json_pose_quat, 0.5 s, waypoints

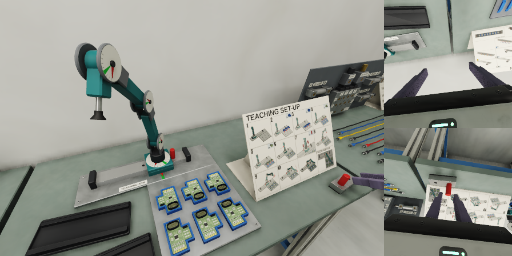R 359 -649 89, 76 10 -64, -13 99 0, 33. L 455 422 315, 71 9 -70, -12 99 0, 128. Base. Head -15 34. Camera 156 -23 525, 81 -21 -55, -26 -97 0
{"right": {"position": [0.359, -0.649, 0.089], "rotation": [0.421, -0.056, 0.905, 0.027], "gripper": 0.033}, "left": {"position": [0.455, 0.422, 0.315], "rotation": [0.386, -0.055, 0.921, 0.024], "gripper": 0.128}, "base": [0.000, 0.000, 0.000], "head": [-0.259, 0.586]}

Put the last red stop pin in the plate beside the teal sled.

{"right": {"position": [0.394, -0.644, 0.060], "rotation": [0.422, -0.055, 0.905, 0.024]}}
